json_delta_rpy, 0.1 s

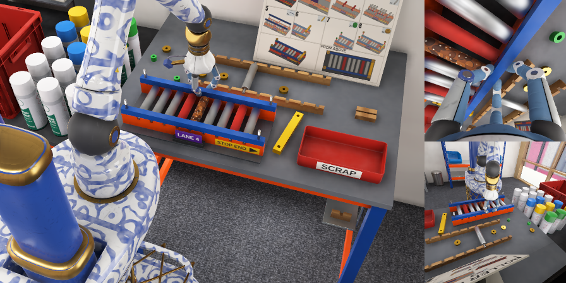R 476 -76 68, -1 0 -100, 100 6 -1, 26, tips 0 -10 148, 21 17 147, -21 17 147. Base. Camera -529 -518 1077, 61 25 -75, 36 -93 -1

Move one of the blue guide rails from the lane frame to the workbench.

{"arm": {"position": {"x": -1.9, "y": -0.3, "z": 3.6}, "grip": 0.08}}
